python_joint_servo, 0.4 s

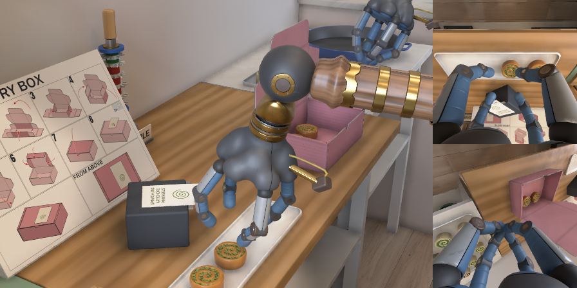R joints -4 1 30 100 33 -95 -51, 584 -303 157, 29 46 -84, 78 39 49, 5, tips 0 -14 175, 6 0 175, -2 11 175, -8 -2 175. L joints -57 -8 73 98 13 -80 -61, 569 415 85, 29 -1 -96, -67 71 -21, 70, tips 0 45 179, 45 0 179, 0 -45 179, -45 0 179. Torso joints 624. Base. Camera 158 1192 647, 45 -78 -43, -87 -50 -1
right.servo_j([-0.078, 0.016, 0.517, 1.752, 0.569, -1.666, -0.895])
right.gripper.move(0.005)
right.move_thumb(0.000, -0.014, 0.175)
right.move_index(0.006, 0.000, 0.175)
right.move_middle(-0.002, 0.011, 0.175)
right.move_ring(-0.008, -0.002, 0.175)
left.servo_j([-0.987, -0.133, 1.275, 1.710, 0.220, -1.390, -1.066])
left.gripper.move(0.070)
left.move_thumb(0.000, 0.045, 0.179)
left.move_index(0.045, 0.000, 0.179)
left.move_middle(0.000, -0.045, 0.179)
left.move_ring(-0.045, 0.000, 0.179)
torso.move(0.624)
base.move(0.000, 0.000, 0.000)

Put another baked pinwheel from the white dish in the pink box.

right.servo_j([-0.078, 0.015, 0.517, 1.753, 0.569, -1.666, -0.895])
right.gripper.move(0.011)
right.move_thumb(0.000, -0.017, 0.177)
right.move_index(0.010, -0.001, 0.176)
right.move_middle(-0.002, 0.014, 0.176)
right.move_ring(-0.011, -0.002, 0.177)
left.servo_j([-1.000, -0.067, 1.378, 1.673, 0.168, -1.395, -1.155])
left.move_index(0.044, 0.000, 0.179)
